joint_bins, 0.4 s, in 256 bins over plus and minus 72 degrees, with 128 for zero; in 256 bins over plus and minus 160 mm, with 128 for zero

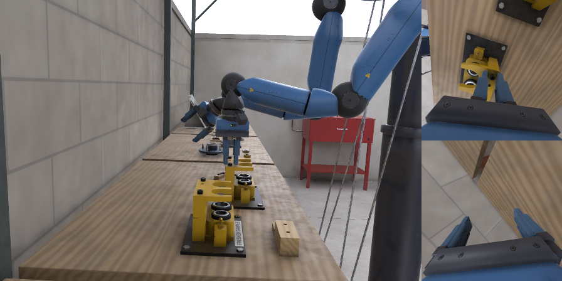R joints 28 -3 106 -7 -56 -63, 515 -469 170, 61 -44 -66, -34 62 -71, 94. L joints -32 22 80 0 -102 -71, 493 -44 129, 0 0 -100, 97 -23 0, 20. Torso joints 831. Base. Camera 865 967 348, -29 -95 -15, -96 29 3

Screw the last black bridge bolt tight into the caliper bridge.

128 128 128 128 128 128 254 131 119 151 127 123 127 108 128 128 128 128
